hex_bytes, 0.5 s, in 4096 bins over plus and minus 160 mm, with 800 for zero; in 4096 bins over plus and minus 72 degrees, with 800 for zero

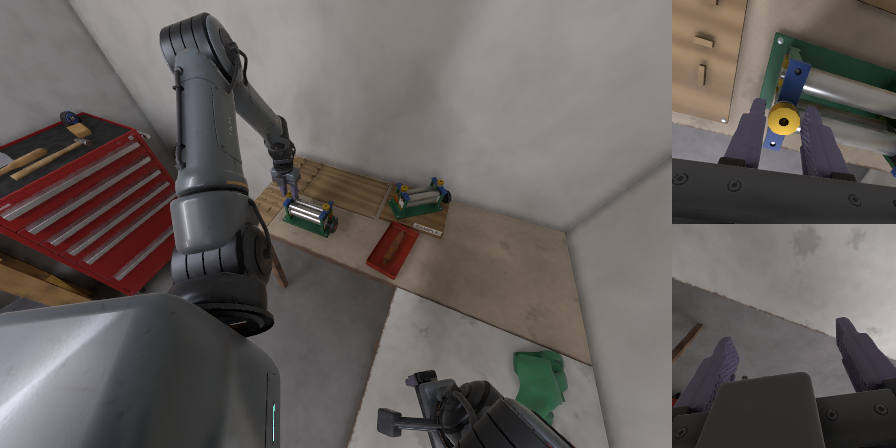R 154 512 -28, 0 100 0, 15 0 -99, 94. L -184 633 644, 0 100 0, 95 0 -32, 35. Base. Head 82 52. Camera 755, 0 79 61, 100 0 0

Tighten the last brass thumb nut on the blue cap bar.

8008008008008008000008007FF8007F77FF162A20800800800800800
